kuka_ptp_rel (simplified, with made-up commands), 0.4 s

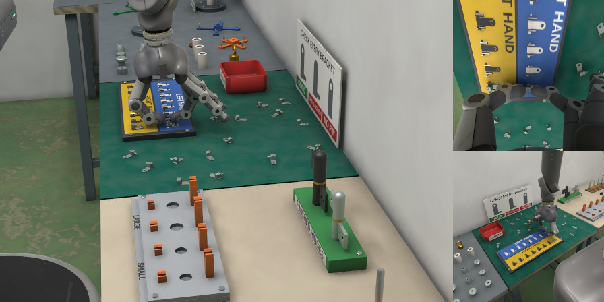R joints 0 36 -11 124 19 21 -42, 497 -78 802, 5 0 -100, 100 7 5, 9, tips 0 -17 158, 30 118 162, 0 15 160, -30 118 163. Torso joints 758. Camera 521 -1571 1446, 6 90 -43, 100 -8 -2

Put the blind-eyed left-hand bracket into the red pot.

PTP_REL {A1 -0.28, A2 -1.53, A3 -3.77, A4 -2.20, A5 -1.33, A6 5.09, A7 2.68}
GRIP(9.1)
SET_index({index_x 0.0, index_y 3.2, index_z -3.3})
SET_ring({ring_x 0.0, ring_y 3.4, ring_z -3.4})
